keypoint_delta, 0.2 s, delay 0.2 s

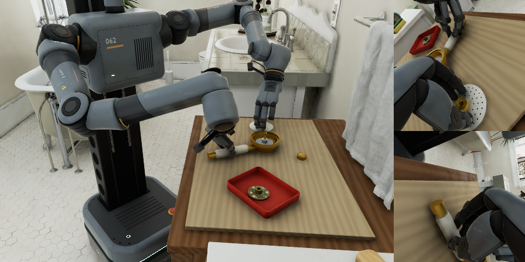R 86 455 747, 48 85 22, -42 0 91, 12, tips 17 32 122, 25 62 124, 6 58 124, -14 43 57. L 210 459 920, 0 100 0, 35 0 94, 30, tips 17 -23 123, 26 -70 125, 6 -70 125, -13 -40 67. Camera 490, 0 47 88, 100 1 0

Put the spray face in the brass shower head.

R501502499493501512504501490t511547471i498469483m500472481r500500500 L499500500498500491504500509t500495500i499505500m500505500r500500500
